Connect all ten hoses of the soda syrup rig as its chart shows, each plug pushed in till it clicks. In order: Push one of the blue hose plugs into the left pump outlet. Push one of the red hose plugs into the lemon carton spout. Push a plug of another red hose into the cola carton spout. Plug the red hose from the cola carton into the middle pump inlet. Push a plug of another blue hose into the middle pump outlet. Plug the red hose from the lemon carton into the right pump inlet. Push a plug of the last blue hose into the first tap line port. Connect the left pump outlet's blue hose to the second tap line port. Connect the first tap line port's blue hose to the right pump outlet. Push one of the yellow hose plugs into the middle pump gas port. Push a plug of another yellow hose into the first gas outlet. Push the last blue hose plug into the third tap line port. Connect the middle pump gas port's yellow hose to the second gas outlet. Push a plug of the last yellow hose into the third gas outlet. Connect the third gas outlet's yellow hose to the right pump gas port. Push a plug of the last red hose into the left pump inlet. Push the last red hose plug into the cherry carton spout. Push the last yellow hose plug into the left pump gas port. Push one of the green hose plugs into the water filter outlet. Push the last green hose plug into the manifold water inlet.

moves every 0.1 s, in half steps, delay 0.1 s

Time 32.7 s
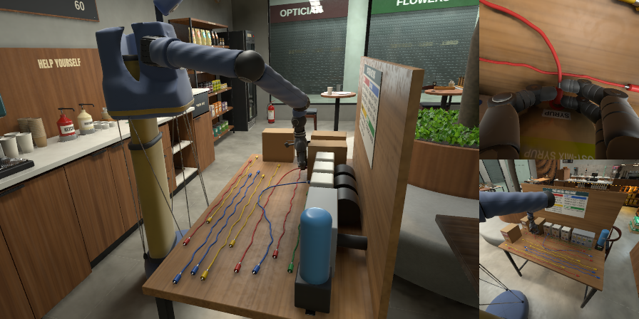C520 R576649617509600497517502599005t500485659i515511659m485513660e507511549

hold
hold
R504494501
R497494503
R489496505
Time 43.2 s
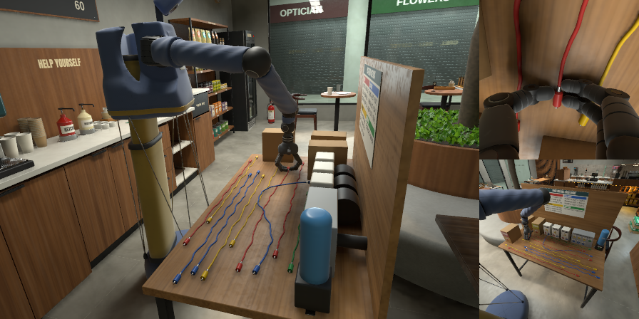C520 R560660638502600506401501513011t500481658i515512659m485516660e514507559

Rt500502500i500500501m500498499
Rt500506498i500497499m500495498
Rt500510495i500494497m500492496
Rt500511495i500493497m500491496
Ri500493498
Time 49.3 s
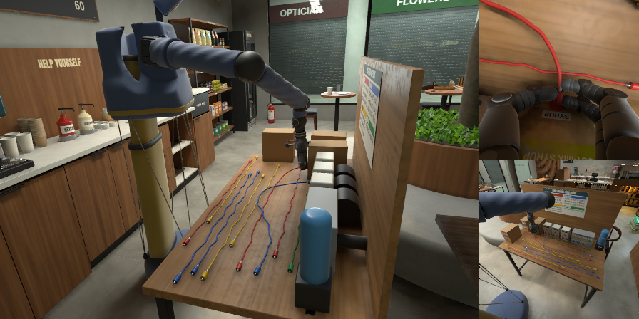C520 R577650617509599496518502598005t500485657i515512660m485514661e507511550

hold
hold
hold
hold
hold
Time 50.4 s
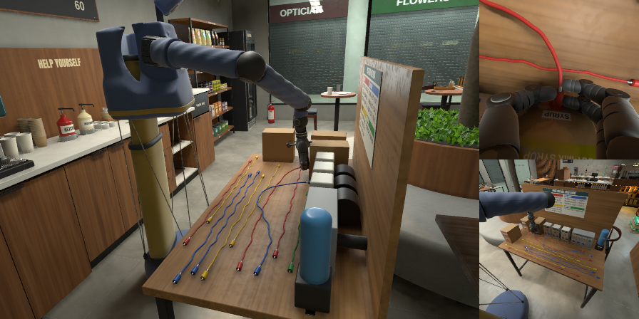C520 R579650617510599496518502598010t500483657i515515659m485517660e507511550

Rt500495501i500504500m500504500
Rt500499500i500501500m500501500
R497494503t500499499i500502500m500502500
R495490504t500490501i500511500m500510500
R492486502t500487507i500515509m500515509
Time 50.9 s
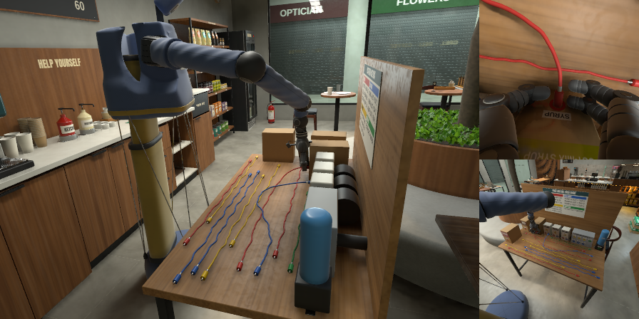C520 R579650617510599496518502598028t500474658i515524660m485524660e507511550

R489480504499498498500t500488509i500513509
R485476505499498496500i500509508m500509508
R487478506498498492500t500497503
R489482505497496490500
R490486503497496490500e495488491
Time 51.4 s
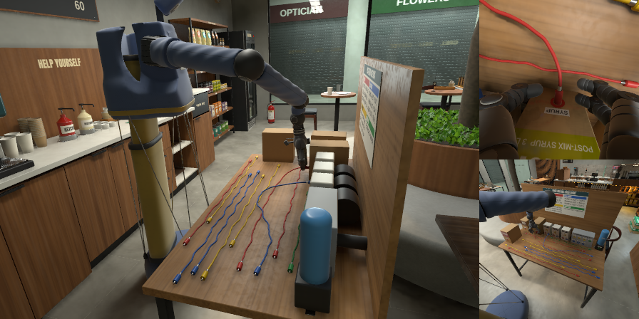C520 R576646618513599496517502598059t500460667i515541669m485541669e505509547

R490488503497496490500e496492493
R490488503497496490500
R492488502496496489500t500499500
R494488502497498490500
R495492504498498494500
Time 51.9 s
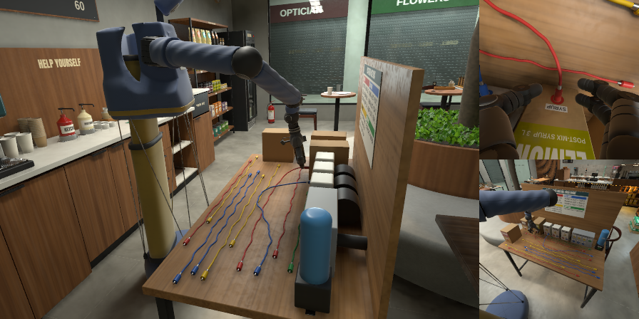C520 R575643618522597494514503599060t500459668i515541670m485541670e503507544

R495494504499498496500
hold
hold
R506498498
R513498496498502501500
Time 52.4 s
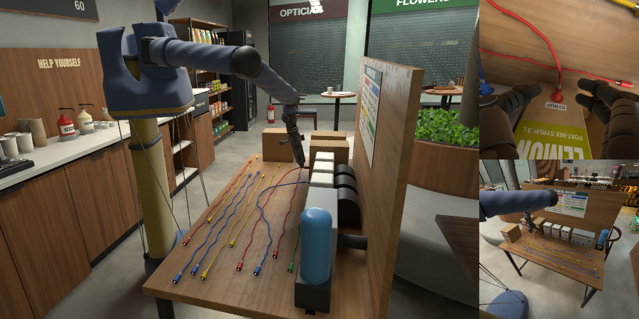C520 R574642618525597493513504599061t500458668i515541670m485541670e503507543

R521498493
R525496494
R527496494
R525496494
R527496492
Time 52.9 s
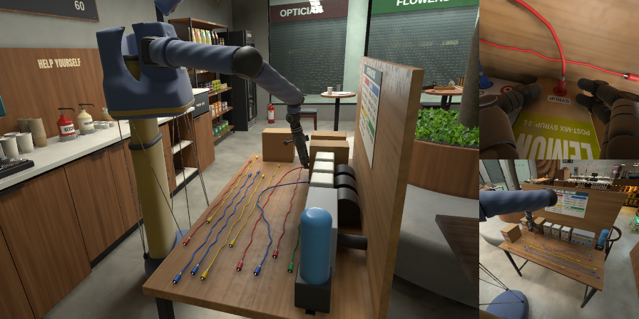C520 R580642616524597492514505599061t500458668i515541670m485541669e504507545

R534496489
R540496488
R536498489t500499501m500497500e510498513
R529496491
R523496493t500498501m500497500
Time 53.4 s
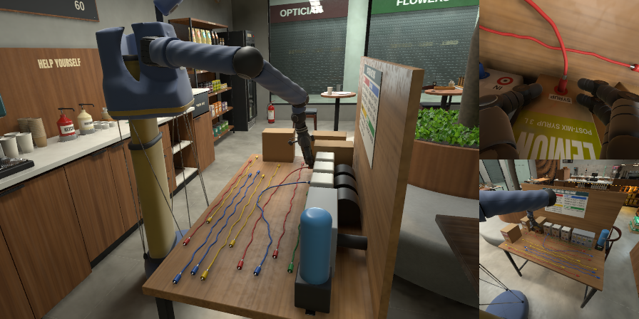C520 R586642614524597493513504599061t500459668i515541670m485543669e506507546

Rm500496500
R510496497
Rm500495500
hold
Rt500501498i500495494m500492494
R500498500t500511490i500488490m500486490
R492496502i500488492
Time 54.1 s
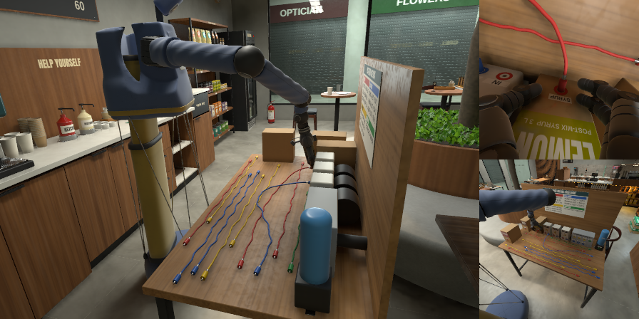C520 R589642613524597492513505599060t500458668i515540669m485543669e506506547

R475494508i500490495m500488494
R457496518500500500500t500503498i500494499m500492499
R450496526501498502500i500495500m500495500
R453496538501494504500t500502500m500496500
R471496549502488508500t500505501e515502521
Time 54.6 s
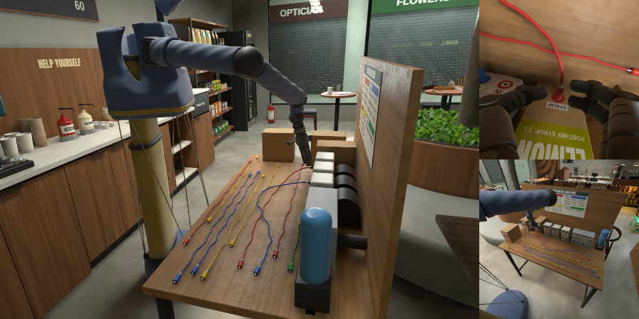C520 R582642616524597493513504599033t500470658i515526660m485526660e505507545

R488498562504484511500t500510498i500496498m500495498e529498539
R500496575503478516500t500503500i500499500m500499500
R503498585503476518500t500502499i500496499m500496499
R505500584503476518500t500498501i500501501m500502501
R507506575503480516500
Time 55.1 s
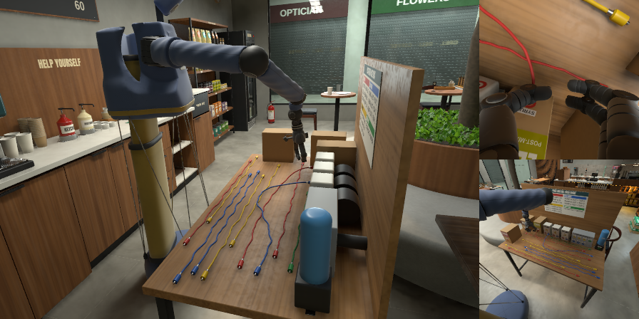C520 R578642633515599498497502600024t500476658i515522660m485522660e512507555

R514512565501486510500
R517520553i500501500m500501500e529518560
R520524544501498502500e522518552
R518522536
R512516526
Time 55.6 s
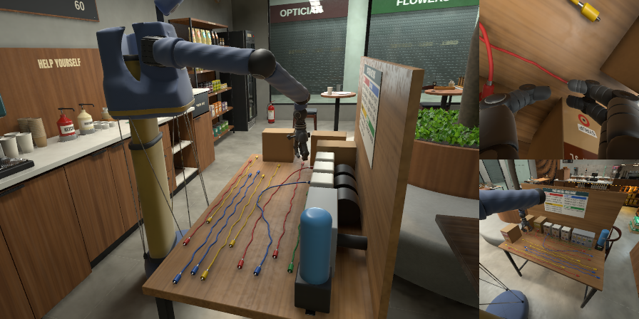C520 R582647648506600500486500599026t500475659i515523660m485523660e520510571

R507508517
R503502510
hold
hold
R498496501
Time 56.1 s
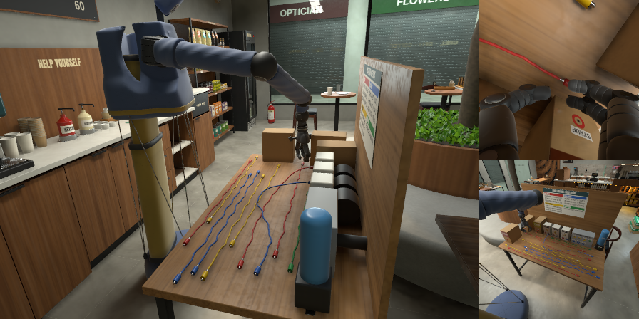C520 R584650652506600501486500599026t500475659i515523660m485523660e521512576

R498498501
R500502500
R499510498499500498500
R499520496
R496528495
R496528499
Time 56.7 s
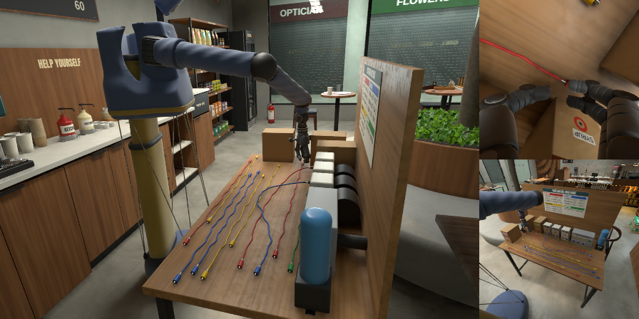C520 R585652651507600500486501599026t500475659i515523660m485523660e521514576

R496524499
R491512497
R479504492
R464500486
R456498480e485496467
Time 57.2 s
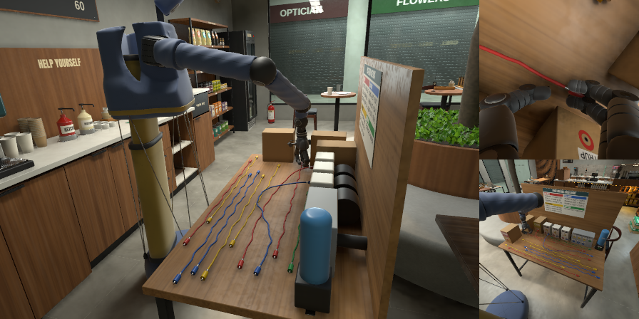C520 R583658650507600500486501599025t500475659i515523660m485523660e520517575

R453496477
R453496477
R456498480
R464498484
R476490491
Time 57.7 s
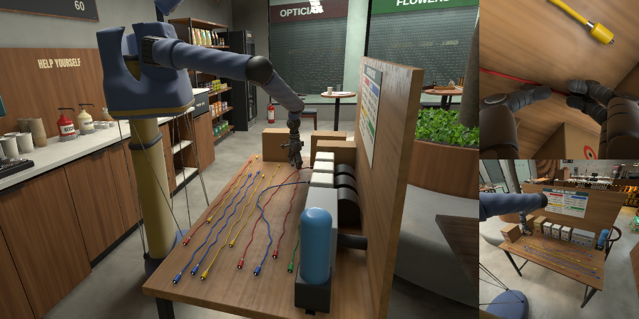C520 R571658644507600501486500599026t500475659i515523660m485523660e515516565

R488480495
R494466502
R499460503
R501464502e500478494
R499476503
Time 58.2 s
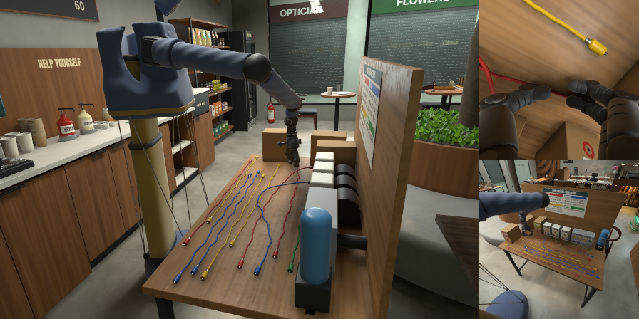C520 R569652642507600501486500599026t500475659i515523660m485523660e514513561

R499486503
R499494503
hold
hold
R497496503500496500500t500503500i500497500m500497500
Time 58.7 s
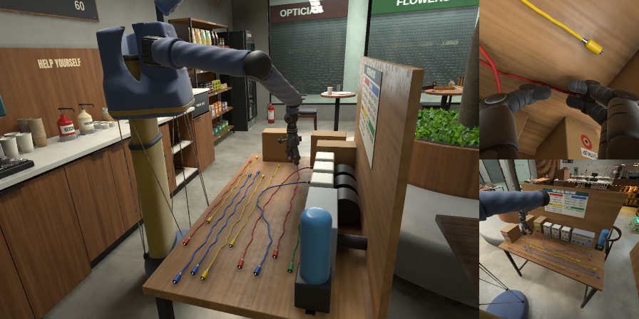C520 R569650642507600501486500599026t500475659i515523660m485523660e514511561

R495494506500492500500t500505498i500497498m500497499
R496492508500484500500t500503500i500497500m500497500
R495490510500478500500t500504498i500496499m500497499
R492486513500470500500t500500501i500500501m500499501
R488484516500462500500t500503499i500497499m500497499
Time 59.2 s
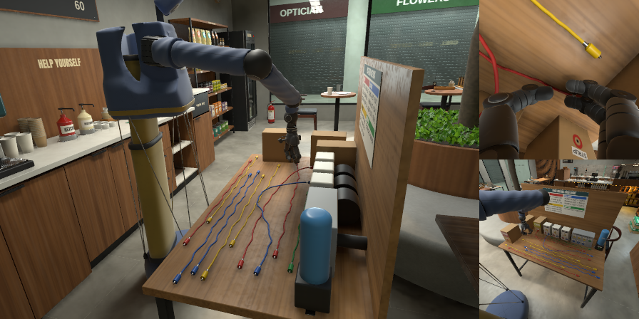C520 R568648644507600502473500596017t500480657i515519659m485520659e514510561

R487482519499454498500t500498501i500501501m500501501e509476510
R486480523499448498500
R491478524500446500500t500498501
R490480522498444501500
R496482522498442501500
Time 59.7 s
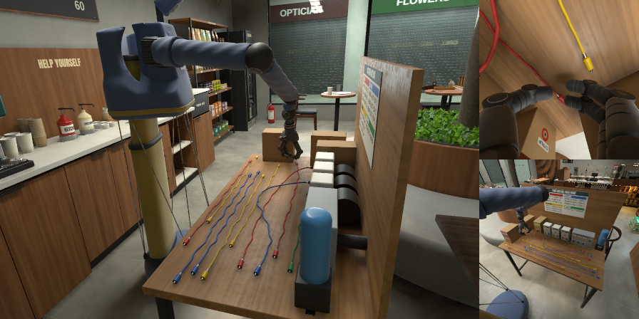C520 R565644649506600504434501575019t500479658i515520660m485520660e516504562

R500486521500442500500
R507488517500444500500e513474521
R511488515500444500500
R515490516500444500500
R519492513499444498500
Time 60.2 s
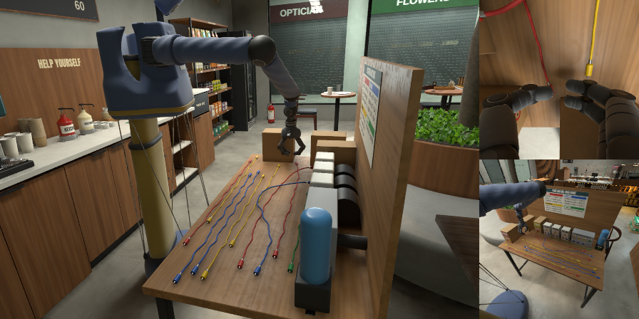C520 R567641653504600506405502532019t500479658i515520660m485520660e519497568

R523494512499446498500
R523494512500448500500
R518496511500454500500
R516498510499460498500e513488527
R513504508499470498500e512496526
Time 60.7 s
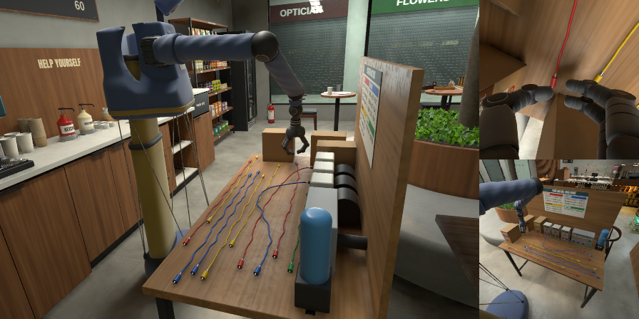C520 R572641656501600507401502487019t500479658i515520660m485520660e522492574

R510512505500478500500e509504522
R503526503500486500500
R501534502
R499530503499498498500
R499520503
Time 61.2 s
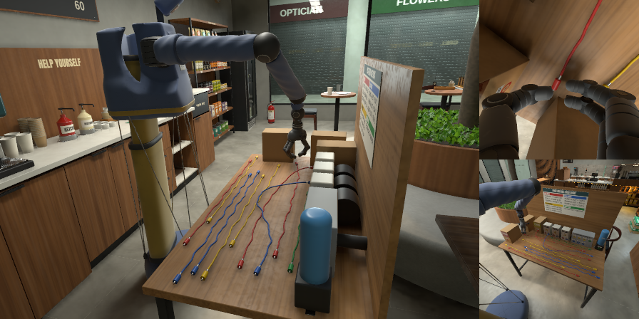C520 R575647657500600507404502472019t500479658i515520660m485520660e525494579

R497508503
hold
R499496503500500500500
R498498501
hold
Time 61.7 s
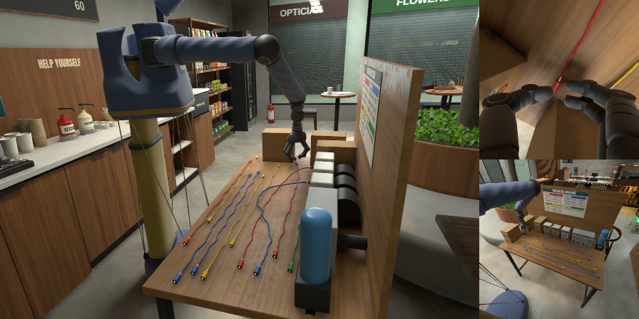C520 R575649657501600507404503472019t500479658i515520660m485520660e525496580

R501504502500498500500
R503512503500496500500
R507524502500494500500
R509534501499492498500
R507534502
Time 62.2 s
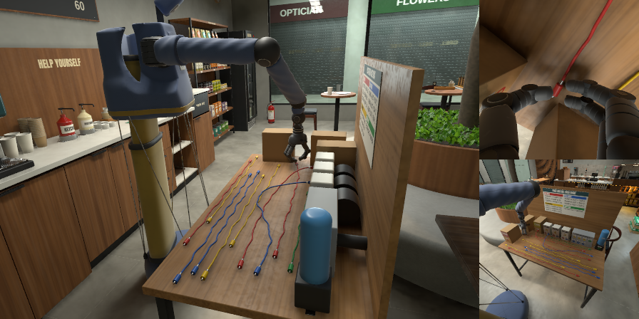C520 R576653657500600507405502468019t500479658i515520660m485520660e525498581

R501528502e500538506
R496522501500500500500e495540497
R498516501e494538495
Re498526501
Ri500502503
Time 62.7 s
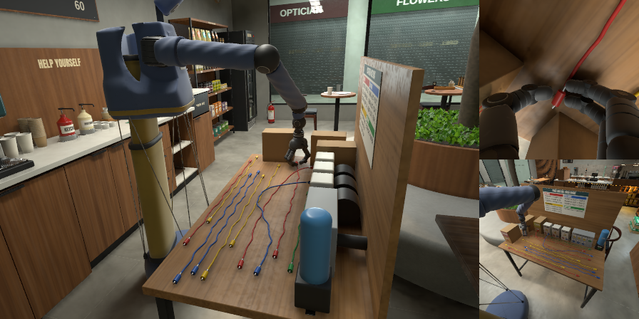C520 R576659657500600507406502467018t500479658i515519657m485520660e525505582

hold
Ri500503504
Rt500505500i500504504m500496500
Ri500503503m500495500
Rt500505500m500495500
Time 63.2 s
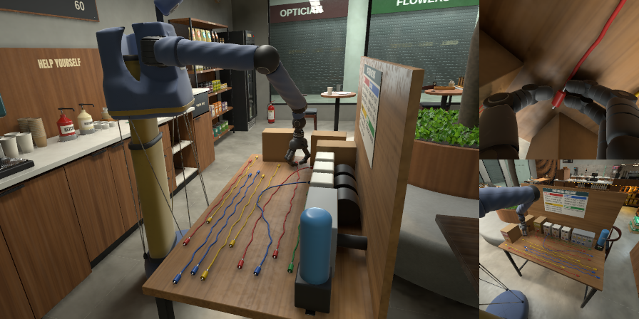C520 R577659657500600507406502467016t500481659i515520657m485519660e525506583

Rt500504500m500499500
Ri500503503m500501500
Rt500503500
Rt500503500
Rt500503500
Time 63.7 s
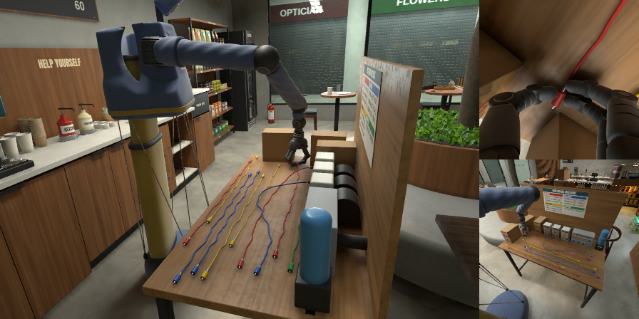C520 R577659657500600507406502467010t500486659i515520657m485518660e525506583

Rt500502498i500501502m500496498
Rt500505496i500497501m500492497
Rt500508494i500494500m500490495
R498500501
R499492503
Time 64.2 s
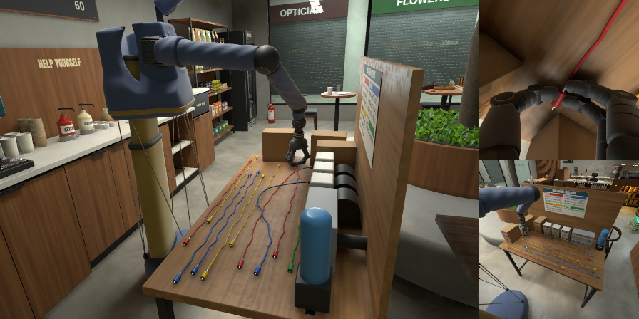C520 R576660657500600507406502467007t500488658i515518656m485516660e525506583

R501482502t500508495
R499470503i500496500m500491496
R499464503t500509495
R497466503i500496499
R497474503
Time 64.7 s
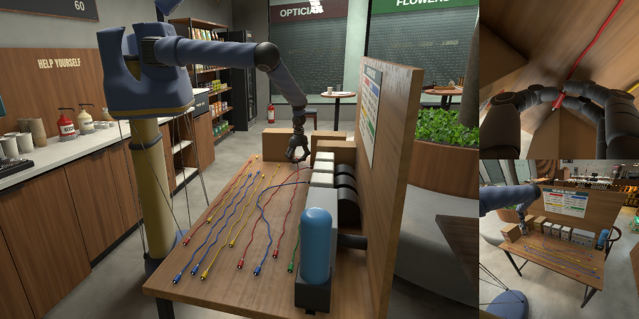C520 R577654657501600507406503467006t500488658i515516658m485516660e524503580

R498482501
R498490501
hold
hold
hold
R499488503
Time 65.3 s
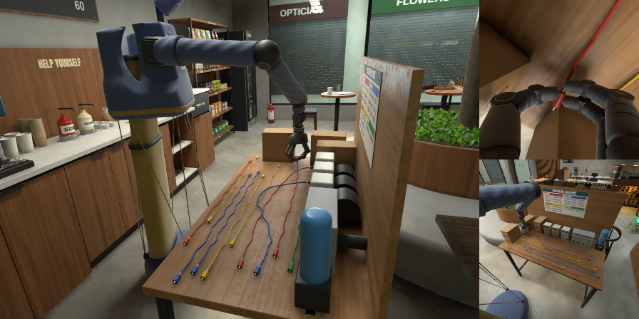C520 R576651657500600507406503467006t500488658i515516658m485516660e524501579

R499478503
R499464503
R496458501
R492464500500502500500
R487480498500504500500
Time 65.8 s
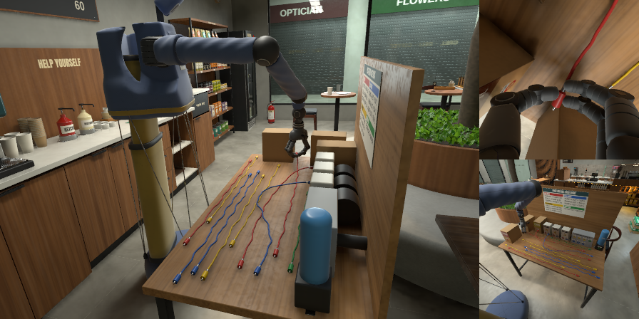C520 R576644657501600507406503467006t500488658i515516658m485516660e524497578

R477506493498506501500
R472528490498508501500
R469548489499510503500
R471556488500510500500e494538494
R479554494500506500500
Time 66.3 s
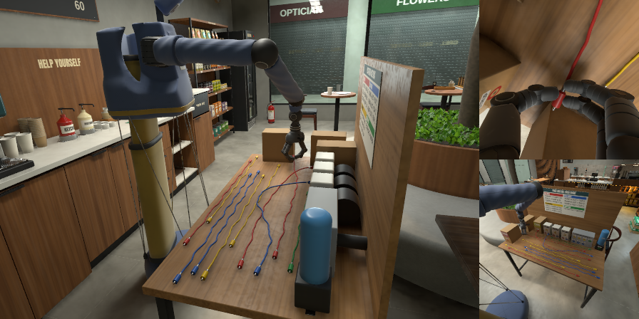C520 R571650654500600507404502474005t500488658i515516658m485516660e522500575

R489542499
R497532503
R496520501
R498508501
hold
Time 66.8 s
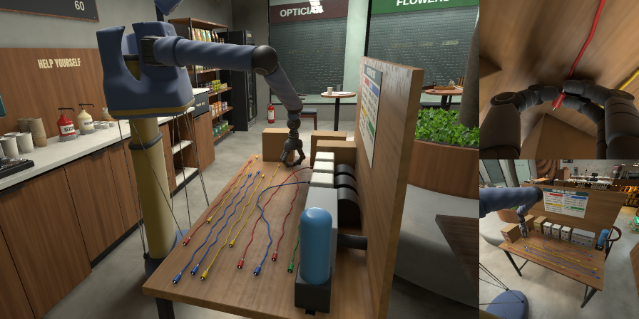C520 R569659654500600506403502475005t500488658i515516656m485516660e522506576

hold
Rt500507495m500491496
Rt500499498i500501502m500498499
Rt500490500i500506503m500505500
Rt500487501i500508504m500507501
Rt500488502i500509505m500508501
